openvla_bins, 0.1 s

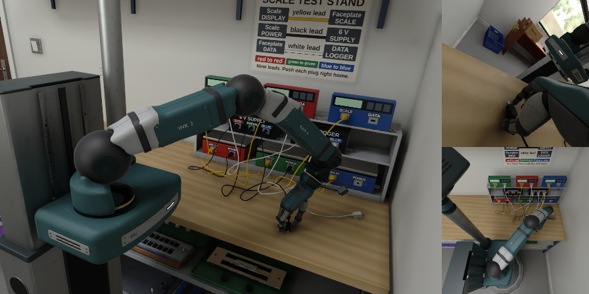R 204 237 971, -11 89 44, -86 14 -50, 23, tips 15 20 124, 15 73 125, 6 43 74. Base. Camera 584, 5 -93 -37

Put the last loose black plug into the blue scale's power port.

128 128 128 128 128 128 45 128 128 128 128 128 128 128 128 128 128 128 128
